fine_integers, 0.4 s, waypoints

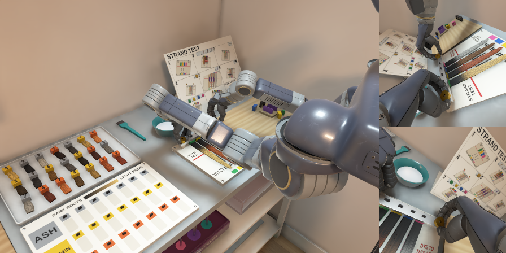R 582 -156 56, 1 0 -100, 99 -16 1, 16, tips 11 31 124, 24 62 125, 6 61 124, -10 43 56, -22 41 51. L 584 26 56, 0 0 -100, -15 99 0, 17, tips 16 -29 124, 24 -62 125, 5 -59 124, -10 -43 56, -22 -42 51. Base. Camera -44 627 692, 58 -59 -56, -70 -72 3
58176,-15621,5556,23919,20332,105,1554,1062,3073,12357,2434,6197,12520,627,6058,12392,-1003,4339,5553,-2189,4146,5068,58366,2605,5551,2412,-31320,45,1660,1578,-2885,12366,2369,-6161,12531,480,-5929,12448,-1038,-4257,5552,-2198,-4195,5077,0,0,0

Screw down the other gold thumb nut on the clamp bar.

58228,-15435,5559,23991,20261,53,54,2105,5453,11465,2153,4940,12049,595,5357,12098,-1015,4367,5535,-2121,4070,5130,58374,2560,5619,2271,-31321,32,168,1177,-5070,11569,2146,-4870,12116,514,-4976,11994,-969,-4214,5579,-2157,-4191,5072,-68,37,3
